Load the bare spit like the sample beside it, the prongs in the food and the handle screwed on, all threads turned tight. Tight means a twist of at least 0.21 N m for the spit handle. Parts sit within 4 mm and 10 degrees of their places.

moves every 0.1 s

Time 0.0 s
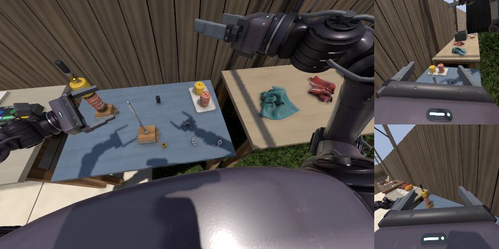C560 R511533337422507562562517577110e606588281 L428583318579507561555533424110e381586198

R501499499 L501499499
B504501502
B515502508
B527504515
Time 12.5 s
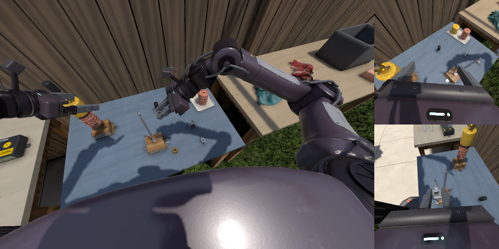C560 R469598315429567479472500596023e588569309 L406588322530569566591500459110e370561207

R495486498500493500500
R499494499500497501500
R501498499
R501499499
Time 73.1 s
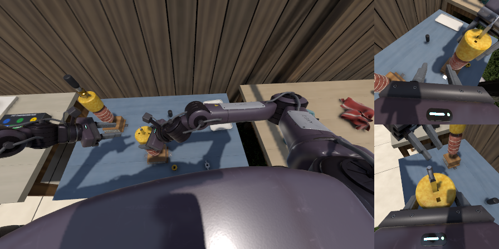C560 R451626304427567516522500598075e577582309 L422622312558568545561500421047e369546210

hold
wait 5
R501498499500500500523
R501499499
hold
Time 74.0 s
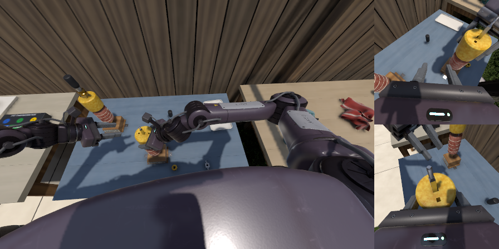C560 R451626304428567516522500598078e577582309 L422622312558568545561500421047e369546210

hold
hold
hold
R502500499500500500503
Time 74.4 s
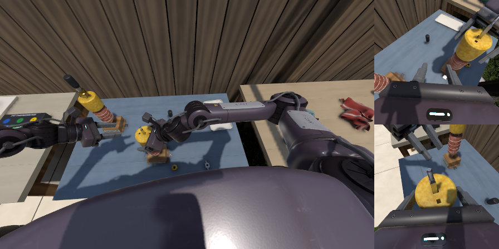C560 R451626304427567516522500598101e577582309 L422622312558568545561500421047e369546210

R514496496
R533491491
R545490489
R546493489500498500497
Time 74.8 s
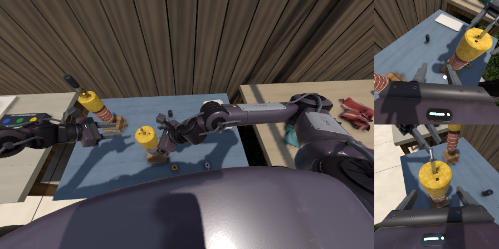C560 R466623300427567516522500598101e589578305 L422622312558568545561500421047e369546210

R539506492500495500500
R530524496500491499500
R528534497500489498500
R532534497500490498497
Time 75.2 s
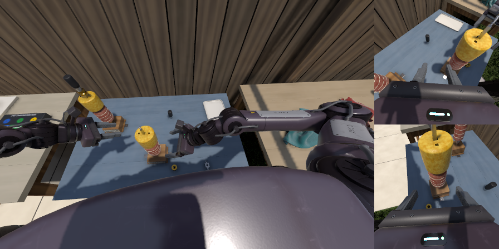C560 R479634299427568506509500600095e604575294 L422622312558568545561500421047e369547210

R538531494500493498500
R542528491500495499497
R544526491500496499500
R545525491500497499497
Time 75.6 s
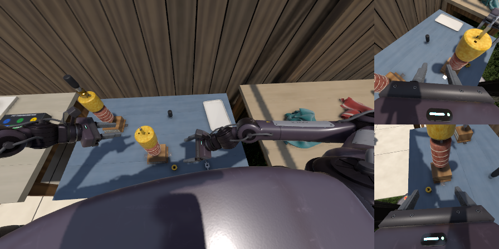C560 R498646296428570501501500600089e615570282 L422622312558568545561500421047e368546210

R544525492500497500500
R544525491500497500497
R544525491500497499500
R544525491500496499497
